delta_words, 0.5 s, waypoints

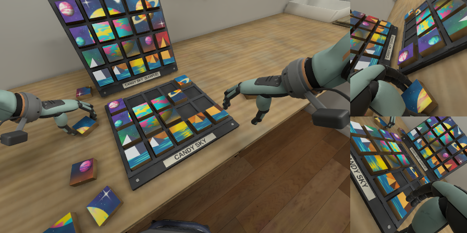R 156 249 203, 0 100 0, -72 0 70, 61, tips 13 2 105, 18 76 105, 3 76 106. L -284 312 219, 0 100 0, -50 0 -86, 52, tips 13 -7 104, 18 -71 105, 3 -72 105. Base. Head 4 32. Camera 334, -2 79 61, 100 3 0

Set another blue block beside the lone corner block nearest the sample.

R right 0 open 1t500500500i500500500m500499500 L down 5 close 22t501479498i499515499m500510499 B500500500 E500500
